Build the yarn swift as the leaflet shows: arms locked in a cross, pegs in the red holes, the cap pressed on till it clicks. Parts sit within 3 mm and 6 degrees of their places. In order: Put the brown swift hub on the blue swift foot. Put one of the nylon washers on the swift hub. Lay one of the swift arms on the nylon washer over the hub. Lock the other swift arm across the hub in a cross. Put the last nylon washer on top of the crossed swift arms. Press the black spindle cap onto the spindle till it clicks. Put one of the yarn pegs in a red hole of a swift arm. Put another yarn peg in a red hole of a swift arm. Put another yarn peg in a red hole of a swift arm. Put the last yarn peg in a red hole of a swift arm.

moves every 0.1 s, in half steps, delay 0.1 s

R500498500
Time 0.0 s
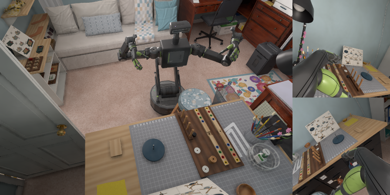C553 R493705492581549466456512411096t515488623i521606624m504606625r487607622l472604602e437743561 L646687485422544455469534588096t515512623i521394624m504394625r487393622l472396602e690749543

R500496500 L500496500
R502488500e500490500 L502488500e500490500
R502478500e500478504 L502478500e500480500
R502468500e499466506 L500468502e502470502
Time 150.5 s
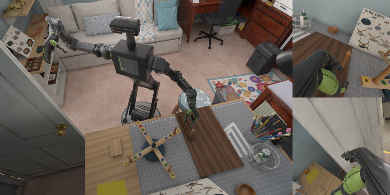C553 R360647443555548432419512443096t515488623i521606624m504606625r487607622l472604602e344686530 L575753379446557437425502566016t515475624i515431626m506457574r490460566l478461560e561750495

L556518462504482502500
L537510468502488500500
L516504482
hold
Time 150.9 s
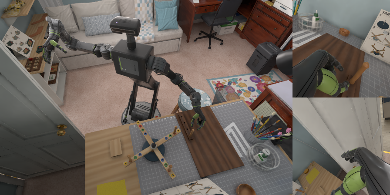C553 R360647442555549432419512443096t515488623i521606624m504606625r487607622l472604602e344686530 L584756372452557433419500559016t515475624i515431626m506457574r490460566l478461560e563752488

hold
hold
L491508489502500500500
L480514476
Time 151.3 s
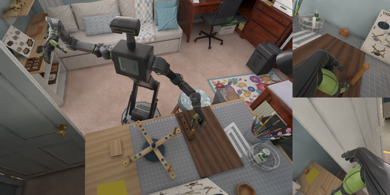C553 R360647442555549432419512443096t515488623i521606624m504606625r487607622l472604602e344686530 L583757372452557434419500559016t515475624i515431626m506457574r490460566l478461560e563753488

L477518471
L477518473
L480518476
L484516478
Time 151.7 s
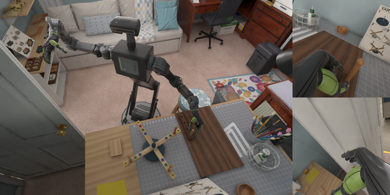C553 R360647442555549432419512443096t515488623i521606624m504606625r487607622l472604602e344686530 L579760367452558434419500559016t515475624i515431626m506457574r490460566l478461560e561755484

L486516480
L488514483
hold
hold
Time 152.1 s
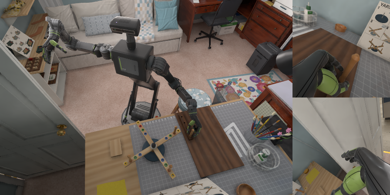C553 R360647442555549432419512443096t515488623i521606624m504606625r487607622l472604602e344686530 L576763363452558434419500559016t515475624i515431626m506457574r490460566l478461560e558757480

hold
Lt500496500i500506500
L500500498
L500500498t500496500i500506500
Lt500496500i501506500
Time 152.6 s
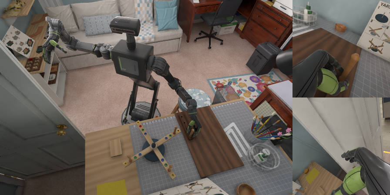C553 R360647442555549432419512443096t515488623i521606624m504606625r487607622l472604602e344686530 L576763363452558434419500559009t515471624i515437626m506457574r490460566l478461560e558758480

Li501506500
Lt500497500i501506500
Lt500496500i501506500
Lt500498500i500504499
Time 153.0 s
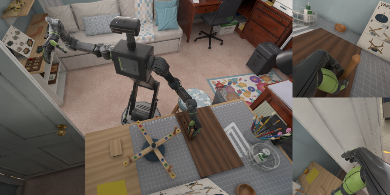C553 R360647442555549432419512443096t515488623i521606624m504606625r487607622l472604602e344686530 L576763363452558434419500559004t515469624i516442626m506457574r490460566l478461560e558758480

Lt500493498i501509497m500500499r500500499l500500499
Lt501488496i502513494m500500497r500500497l501500497
Lt501486495i502514494
Lt502484495i503515494m500500497r500500497l501499497
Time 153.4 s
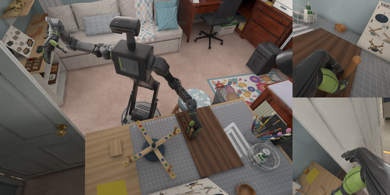C553 R360647442555549432419512443096t515488623i521606624m504606625r487607622l472604602e344686530 L576763363452558434419500559003t515468624i516444625m506457572r490460564l479461558e558758480

Lm500500497r500500497l501499497
Lm500500497
Li501515495m500500497r500500497l500500498
L500490500
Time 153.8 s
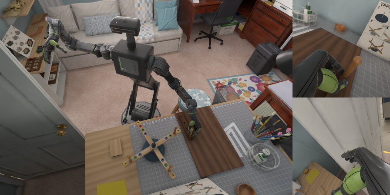C553 R360647442555549432419512443096t515488623i521606624m504606625r487607622l472604602e344686530 L576763363452558434419500559002t515467624i518444626m506457568r491460560l479460554e558758480

L502472500m500500497r499499497l500500498e512494497
L500460502e516490498
L493460505502502500500m500500497l500499498e516490502
L478468520502510500500
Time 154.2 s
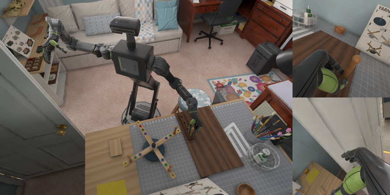C553 R360647442555549432419512443096t515488623i521606624m504606625r487607622l472604602e344686530 L576757363452558434419500559002t514467624i516444626m506456565r490459557l479460552e560757480

L458482540502520502500t503486496i503515494m500499498r500499499l500499499
L438490552502528502500
L424490555500530502500
L417490546502532502500m500499499r500498499
